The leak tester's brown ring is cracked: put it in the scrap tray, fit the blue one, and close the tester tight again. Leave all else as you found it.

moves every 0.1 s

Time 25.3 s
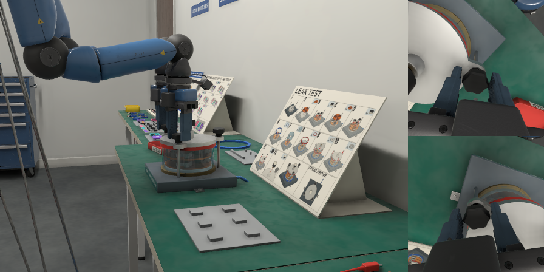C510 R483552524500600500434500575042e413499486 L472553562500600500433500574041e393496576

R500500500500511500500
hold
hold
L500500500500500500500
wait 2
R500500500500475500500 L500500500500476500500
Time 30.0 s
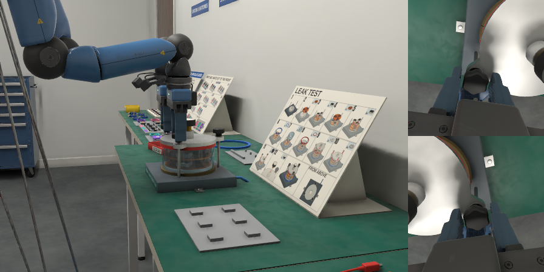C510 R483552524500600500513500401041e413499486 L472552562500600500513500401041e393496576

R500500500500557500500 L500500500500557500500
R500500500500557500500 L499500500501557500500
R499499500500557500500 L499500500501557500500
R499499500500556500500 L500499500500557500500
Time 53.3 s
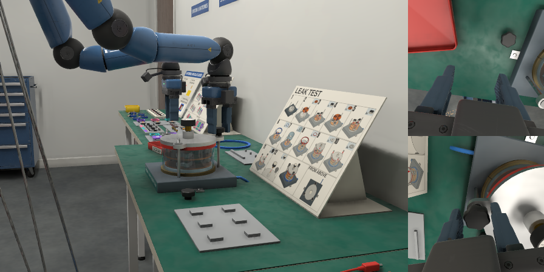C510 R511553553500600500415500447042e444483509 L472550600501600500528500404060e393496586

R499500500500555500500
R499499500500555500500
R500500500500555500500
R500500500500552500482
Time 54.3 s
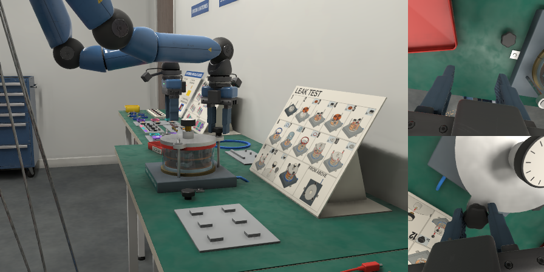C510 R511553553500600500410500544034e445483509 L472550600501600500528500404060e393496586

R500500499500476499500
R500500499500452499500
R500500499500444500500
R500500500500443500500
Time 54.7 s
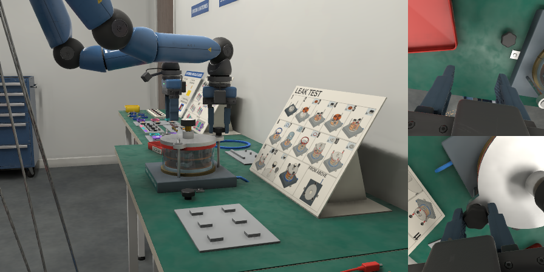C510 R511553553500600500401500489034e445483509 L472550600501600500528500404060e393496586

R500500500500443500500
R500500500500443500500
R500500499500443500500
R500500500500443500500
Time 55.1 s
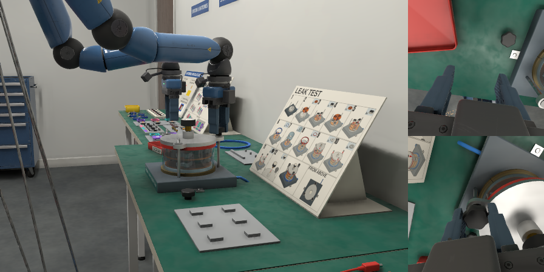C510 R511553553500600500445500417034e444483509 L472550600501600500528500404060e393496586

R500500500500443500500
R500500500501442500500
R500500500501442500500
R500500500500443500500
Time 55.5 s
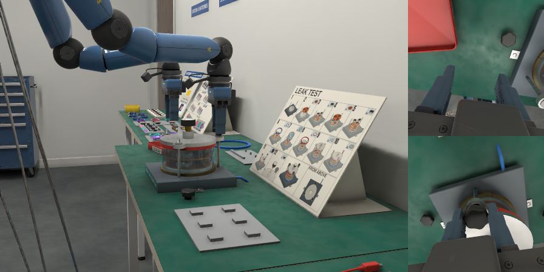C510 R511553552501600500529500404034e444483509 L472550600501600500528500404060e393496586

R500500500500443501500
R500500500500443501500
R500500500500443500500
R500500500500443501500
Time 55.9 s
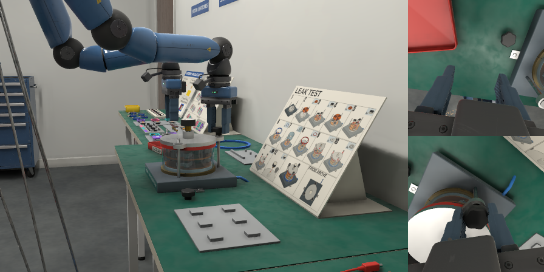C510 R511553552501600500592499460034e444483509 L472550600501600500528500404060e393496586

R500500500500443501500
R500500500500443501500
R500500500500443501500
R500500500500442501500
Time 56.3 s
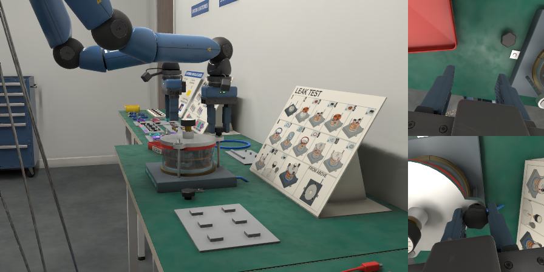C510 R511553552501600500590499544034e444483509 L472550600501600500528500404060e393496586

R500500500500442501500
R500500500500443500500
R500500500500443500500
R499500500500447500510
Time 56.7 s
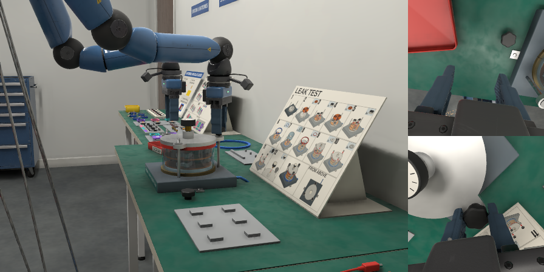C510 R511552552500600500523500597034e444483509 L472550600501600500528500404060e393496586

R499500500500467500507
R500500500499488500500
hold
R500500500500503500500
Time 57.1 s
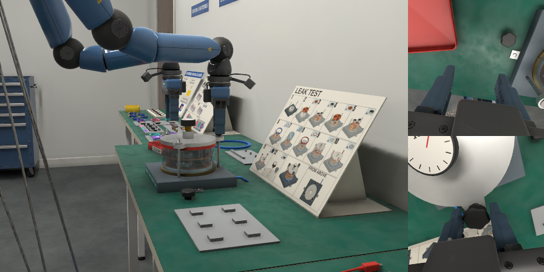C510 R511553552500600500493500600041e444483509 L472550600501600500528500404060e393496586

R500499500500523500500
R500499500500545500500
R500500500500554500500
R499500500500555500500
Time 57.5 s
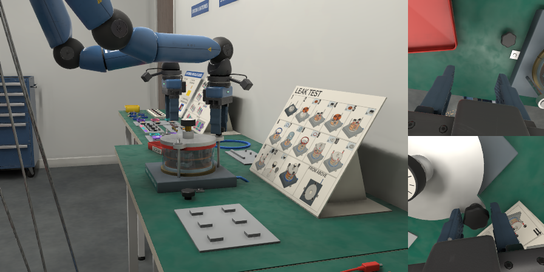C510 R511553553500600500547500588041e444483509 L473550600501600500528500404060e393496586

R500499500500555500500
R500500500500555500500
R500500500500556500500
R499500500500556500500
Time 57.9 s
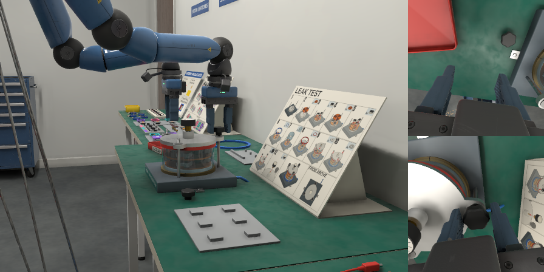C510 R511553553500600500597500523041e444483509 L472550600501600500528500404060e393496586

R500499500500555500500
R500500499500555500500
R500500499500556500500
R499500500500555500500
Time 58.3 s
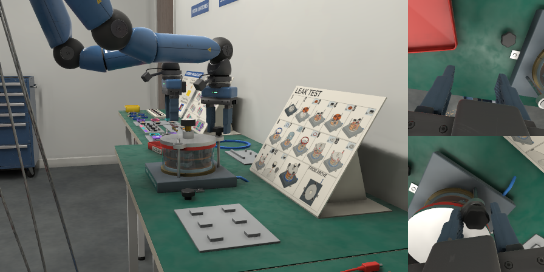C510 R511553552500600500582500442041e444483509 L472550600501600500528500404060e393496586

R500499500500555500500
R500499500500555500500
R500500500500555500500
R499500500500555500500
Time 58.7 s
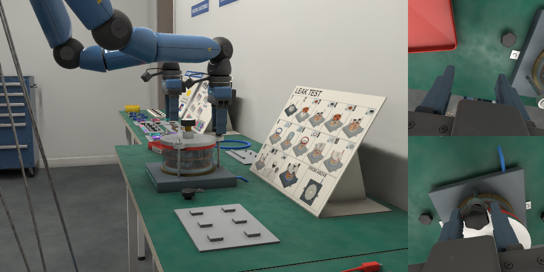C510 R511553552500600500511500401041e444483509 L472550600501600500528500404060e393496586

R500500500500555500500
R500500500500555500500
R500499500500556500500
R500499500500556500500
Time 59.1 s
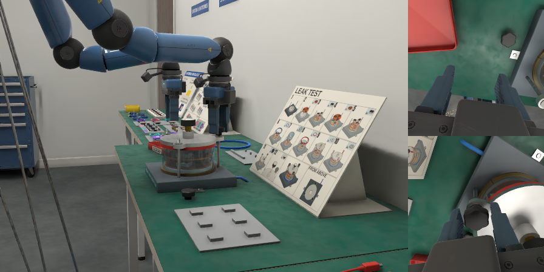C510 R511553552500600500433500426041e444483509 L472550600501600500528500404060e393496586

R500499500500556500500
R500500500500555500500
R500500500500555499500
R499500500500551499482
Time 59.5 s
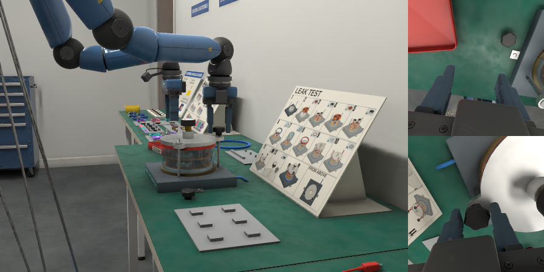C510 R511553552500600500400500501041e445483509 L473550600501600500528500404060e393496586

R499499500500531500500
R500499500500511500500
hold
hold
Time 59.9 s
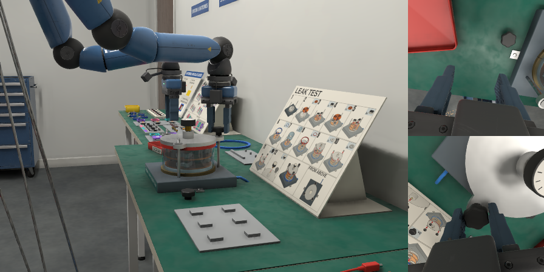C510 R511552553500600500404500529035e444483509 L472550600501600500528500404060e393496586

hold
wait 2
R500500500500476500500
R500500500500451500500
R500500500500443500500
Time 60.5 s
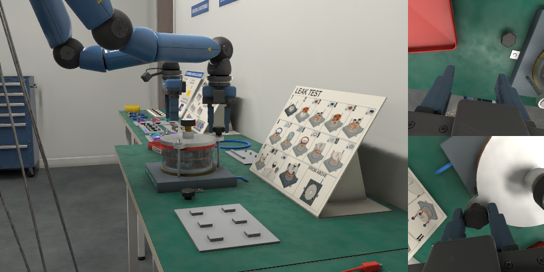C510 R511552553500600500400500493035e444483509 L472550600501600500528500404060e393496586

R500500500500443500500
R500500500500443500500
R500500500500443500500
R500500500500443500500
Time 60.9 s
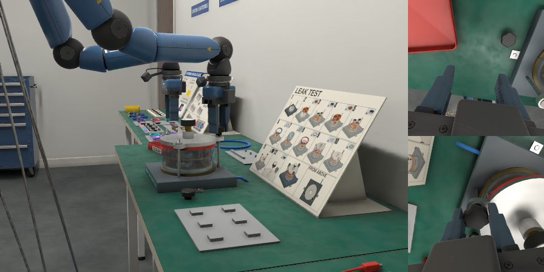C510 R511552553501600500441500419035e444483509 L472550600501600500528500404060e393496586

R500500500500443500500
R500500500500443500500
R500500500500443500500
R500500500500443500500
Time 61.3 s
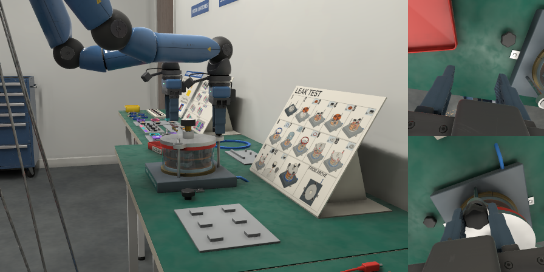C510 R511552552501600500524500403035e444483509 L472550600501600500528500404060e393496586

R500500500500443500500
R500500500500443500500
R500500500500443500500
R500500500500442500500
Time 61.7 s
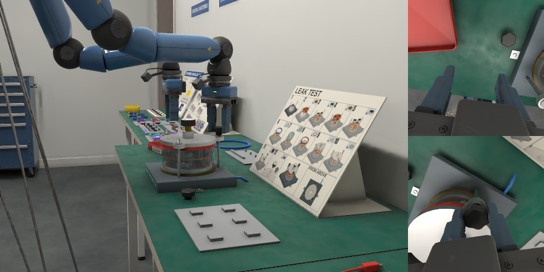C510 R511552552500600500590500456035e444483509 L472550600501600500528500404060e393496586

R500500500500443500500
R500500500500443500500
R500500500500442500500
R500500500500442500500
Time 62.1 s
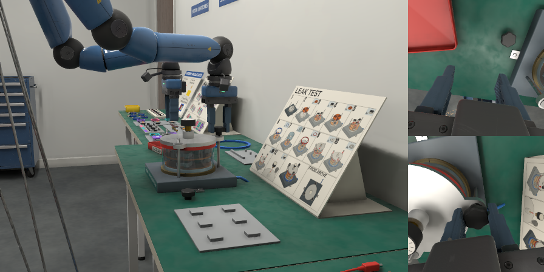C510 R511552552500600500591500540035e444483509 L472550600501600500528500404060e393496586

R500500500500443500500
R500500500500443500500
R500500500500443500500
R500500500500443500500
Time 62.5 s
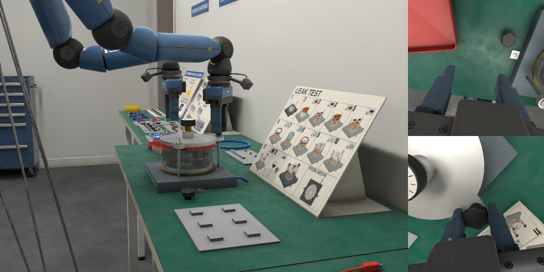C510 R511552552500600500528500596035e444483509 L472550600501600500528500404060e393496586

R500500500500447500510
R500500500500467500506
R500500500500488500500
hold
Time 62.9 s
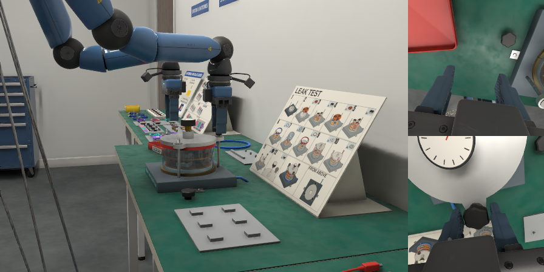C510 R511552552500600500477500597041e444483509 L472550600501600500528500404060e393496586

R500500500500504500500
R500500500500523500500
R499500500500544500500
R500499500500554500500
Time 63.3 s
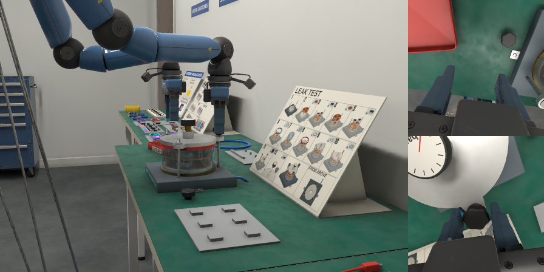C510 R511552553500600500511500599041e444483509 L473550600501600500528500404060e393496586

R500499500500555500500
R500500500500555500500
R499500500500556500500
R499500499499556500500
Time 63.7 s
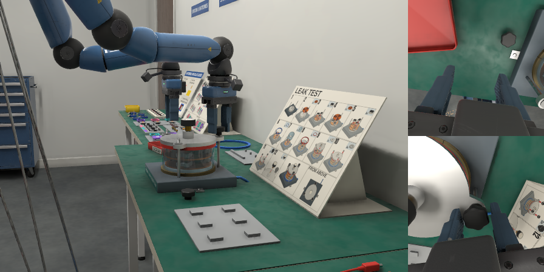C510 R511552553500600500582500557041e444483509 L473550600501600500528500404060e393496586

R500500500499555500500
R500499500500555500500
R500499500500555500500
R500500500500555500500
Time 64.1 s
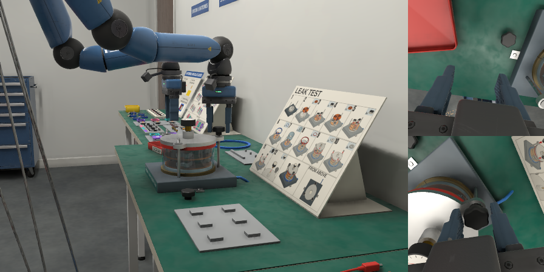C510 R511552552500600500597500477041e444483509 L472550600501600500528500404060e393496586

R500500500500555500500
R500500500500555500500
R500500500500555500500
R500499500500555500500
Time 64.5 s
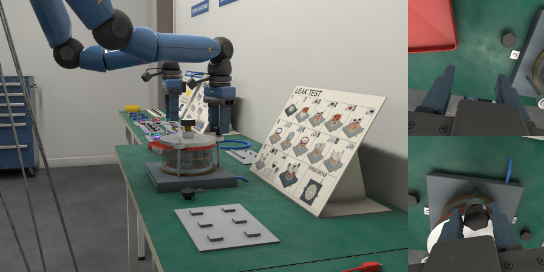C510 R511552553500600500548500412041e445483509 L472550600501600500528500404060e393496586

R499499500500556500500
R499500500500556500500
R500500500500555500500
R500500499500555500500
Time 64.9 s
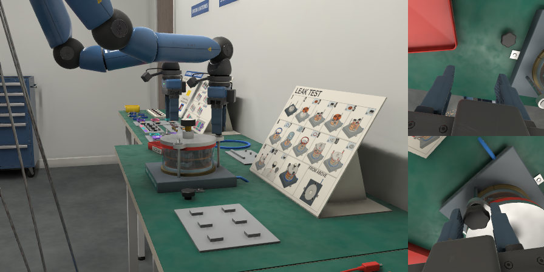C510 R511552553500600500466500406041e444483509 L472550600501600500528500404060e393496586

R500499499500555500500
R500500500500556500500
R500500500500556500500
R499500500500555500500
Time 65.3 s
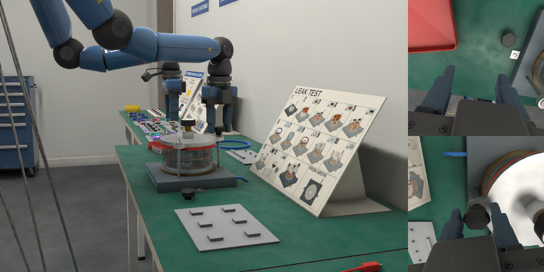C510 R511552552500600500407500464041e444483509 L472550600501600500528500404060e393496586

R499499500500551500483
R500499500500532500500
R500500500
hold
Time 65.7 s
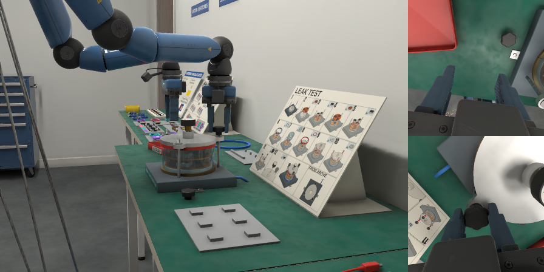C510 R511552552500600500401500512035e444483509 L472550600501600500528500404060e393496586

hold
hold
hold
R500500500500476500500
R500500500500452500500
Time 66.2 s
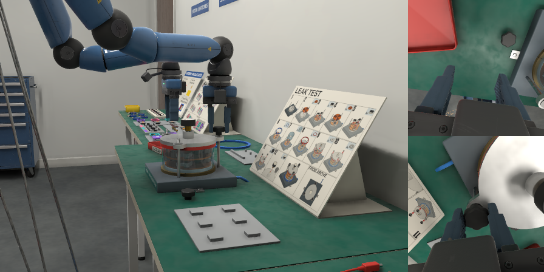C510 R511552552500600500401500487035e444483509 L472550600501600500528500404060e393496586

R500500500500443500500
R500500500500443500500
R500500500500443500500
R500500500500443500500
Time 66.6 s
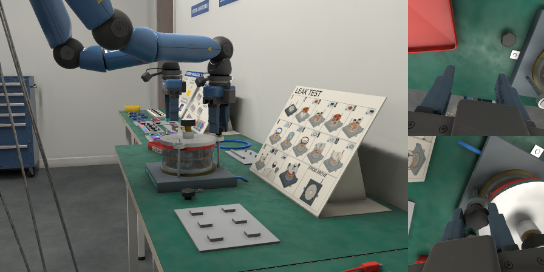C510 R511552552500600500446500416035e444483509 L472550600501600500528500404060e393496586

R500500500500443500500
R500500500500443500500
R500500500500443500500
R500500500500443500500
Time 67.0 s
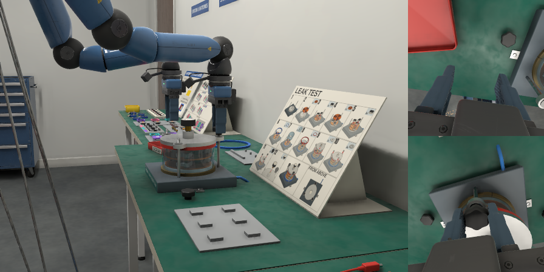C510 R511552552500600500529500404035e444483509 L472550600501600500528500404060e393496586

R500500500500442500500
R500500500500442500500
R500500500500443500500
R500500500500443500500
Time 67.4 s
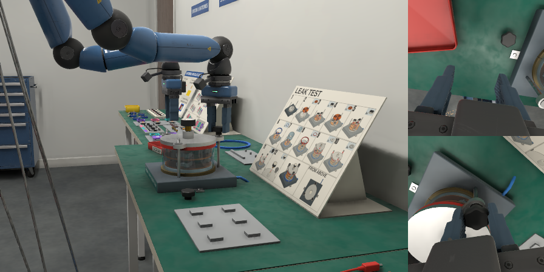C510 R511552553501600500592499461035e444483509 L472550600501600500528500404060e393496586

R500500500500443500500
R500500500500443501500
R500500500500443501500
R500500500500442500500
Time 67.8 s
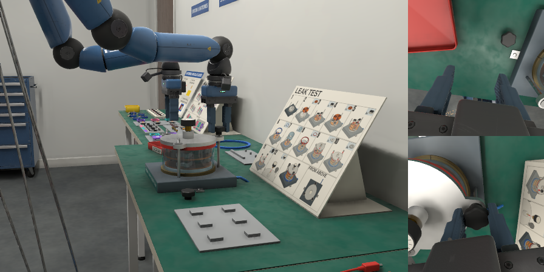C510 R511552553501600500589500546035e444483509 L472550600501600500528500404060e393496586

R500500500500443500500
R500500500500443501500
R500500500500443500500
R500500500500443500500
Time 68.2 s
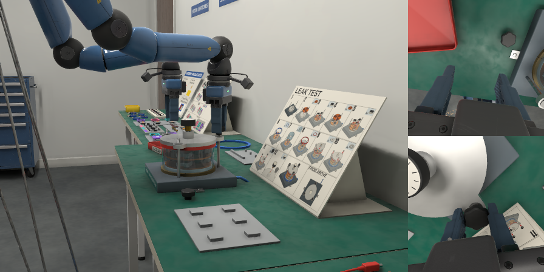C510 R511552552501600500522500597035e444483509 L472550600501600500528500404060e393496586

R500500500500443500500
R500500500500446500500
R500499500500467500500
R500497500500489500500
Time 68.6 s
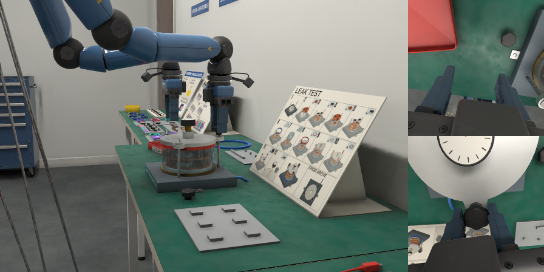C510 R511552553500600500462500592035e444483509 L472550600501600500528500404060e393496586

hold
R500498500
hold
hold
hold
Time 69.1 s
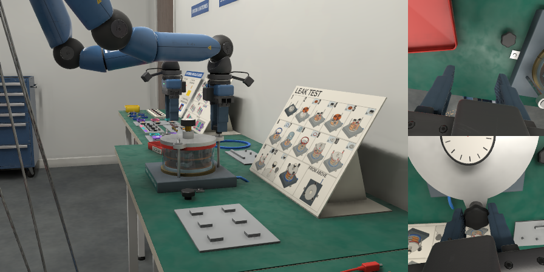C510 R511551553500600500461500592035e444483509 L472550600501600500528500404060e393496586

R500493500
R500486498500501500500
R499482490500507500500
R500483480500515500500
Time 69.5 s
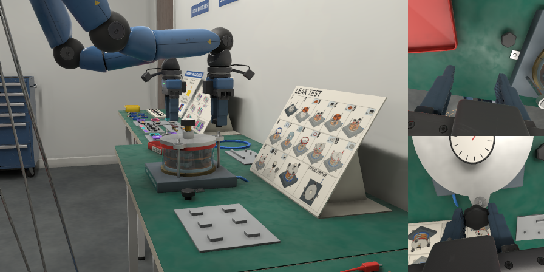C510 R511545550501600500468500595035e443484507 L473550600501600500528500404060e393496586

R501492467500528500500
R501502456500538501500
R501510453500544501500
R501515455499546500500
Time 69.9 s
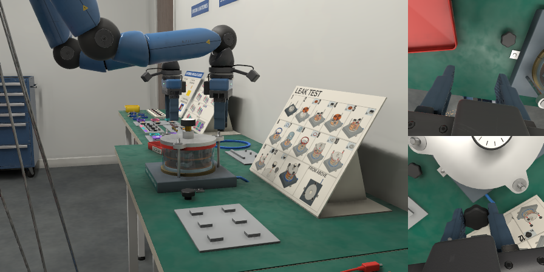C510 R511547531500600501527500596035e439489498 L472550600501600500528500404060e393496586

R501520460499547500500
R501525466500547500500
R500531472500547500500
R500536477499547500500
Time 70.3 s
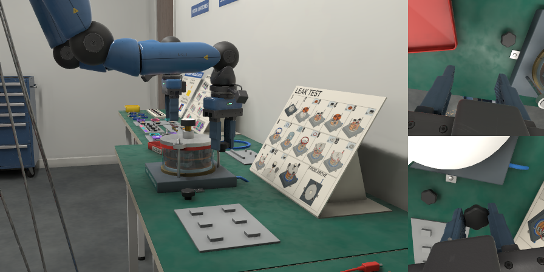C510 R512559517500600501584500554035e437492492 L472550600501600500528500404060e393496586

R500541483499546500500
R501543489500543499500
R500541494500536499500
R500536498500528499500
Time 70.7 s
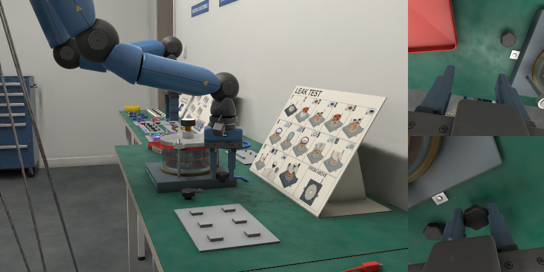C510 R512578512500600500600500498035e440490491 L473550600501600500528500404060e393496586

R500526500500516500500
R500516500500506500500
R500507500
R500502500500500500510
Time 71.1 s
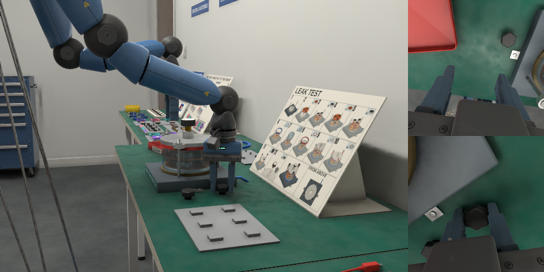C510 R512584512500600500599500487035e444488492 L472550600501600500528500404060e393496586

hold
hold
R500501500500499500500
hold
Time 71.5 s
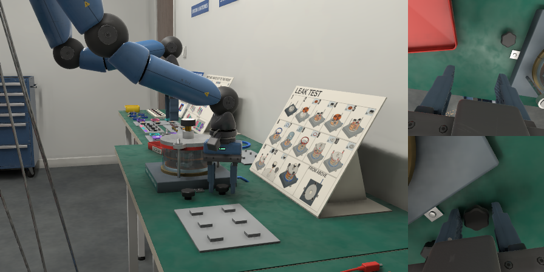C510 R512585512500600500599500488045e445487492 L472550600501600500528500404060e393496586

hold
R499499500
hold
hold
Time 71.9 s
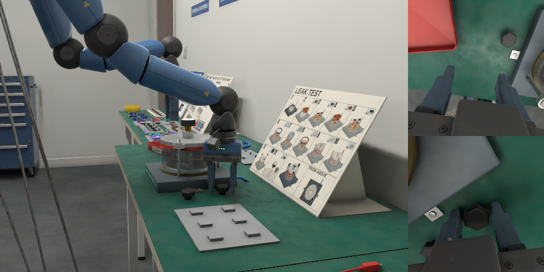C510 R512584512500600500599500488045e444488492 L472550600501600500528500404060e393496586

hold
R500491500 L501489497500495500500
R500482500500501500482 L502479492500489500500
R498476496500506500500 L506474479500483500500
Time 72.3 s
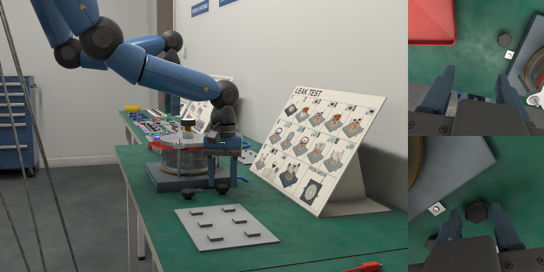C510 R512579512500600500599500486045e442489492 L473544597501600500539500408060e394496586

R496472492500513500500 L509475464500478500500
R495470486500522500500 L513481453500476500500
R493469481500530500500 L515489448500476500500
R492470478500536500500 L515495447499478500500
